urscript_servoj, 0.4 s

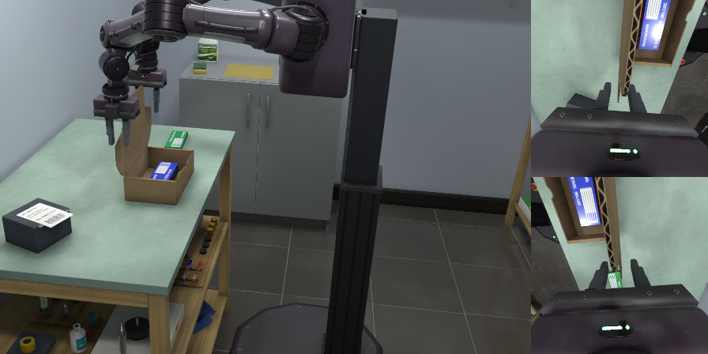R joints 98 19 -114 74 -71 13 -128, 565 -118 1016, 0 0 -100, 100 5 0, 40. L joints 101 27 -118 81 -69 13 -123, 551 160 1016, 0 0 -100, -100 -4 0, 30. Torso joints 852. Base. Camera -60 1609 1652, 13 -89 -43, -99 -16 4
servoj([1.7125, 0.3323, -1.9936, 1.2854, -1.2464, 0.2282, -2.2271]) # right
rq_move(162) # right
servoj([1.7618, 0.4628, -2.0527, 1.4165, -1.2013, 0.2257, -2.1426]) # left
rq_move(185) # left
set_torso([0.852])
set_base([0.000, 0.000, 0.0000])

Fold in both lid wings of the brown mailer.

servoj([1.7129, 0.3334, -1.9929, 1.2879, -1.2469, 0.2271, -2.2261]) # right
rq_move(255) # right
servoj([1.7620, 0.4639, -2.0525, 1.4188, -1.2015, 0.2249, -2.1413]) # left
rq_move(255) # left
set_base([0.000, 0.000, -0.0001])
